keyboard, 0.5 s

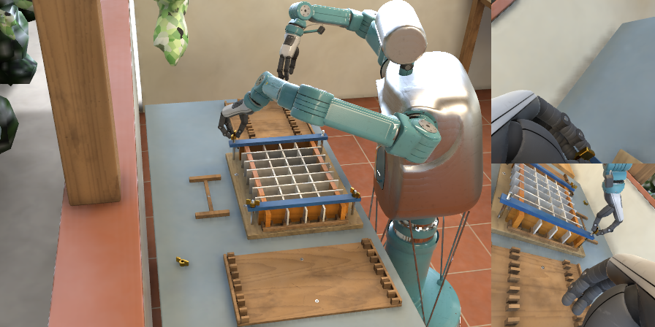R 170 965 1986, 0 100 0, -50 0 -87, 36, tips 15 21 124, 24 72 125, 6 72 125. L -18 1016 1655, -1 100 5, 98 2 -17, 6, tips 16 -35 124, 24 -53 125, 6 -58 125. Base. Camera 1933, 1 56 83, 100 -2 0

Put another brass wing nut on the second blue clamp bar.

L> d1 f4 x6
